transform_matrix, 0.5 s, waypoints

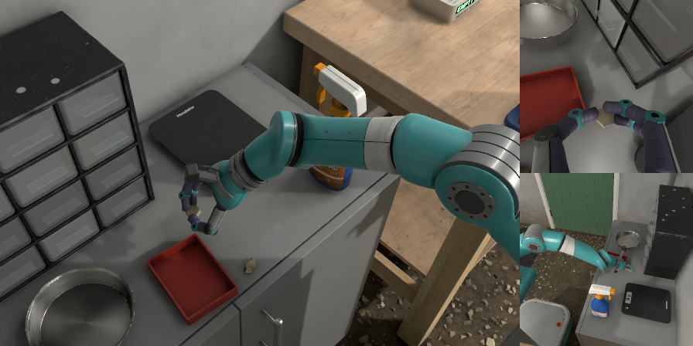R 265 -591 51, 52 -45 -72, -43 -87 24, 10, tips 0 -16 109, 10 3 107, -10 14 110. Camera 533 -153 764, -44 -45 -77, -73 68 2
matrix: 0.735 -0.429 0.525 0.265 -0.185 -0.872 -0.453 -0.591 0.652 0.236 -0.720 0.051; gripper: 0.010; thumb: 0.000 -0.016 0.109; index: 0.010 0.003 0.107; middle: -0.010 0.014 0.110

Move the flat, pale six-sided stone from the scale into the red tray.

matrix: 0.756 -0.232 0.612 0.311 -0.029 -0.946 -0.323 -0.529 0.653 0.226 -0.722 0.038; gripper: 0.000; thumb: 0.000 -0.011 0.106; index: 0.010 0.002 0.107; middle: -0.010 0.007 0.107
